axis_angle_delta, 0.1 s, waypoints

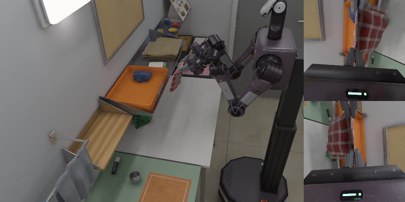R 533 82 549, 80 40 -45, 50 0 87, 4. L 532 186 548, 86 -14 -50, -50 0 -86, 3. Base. Camera 258 1483 1324, 27 -76 -59, -96 -28 -8

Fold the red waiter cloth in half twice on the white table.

right position: 0.0 0.0 4.5; rotation: 0.45 -0.88 0.15 0.1; gripper: 0.1
left position: 0.0 0.0 4.4; rotation: -0.85 0.51 0.12 0.3; gripper: 0.0
base: 0.1 0.0 0.0
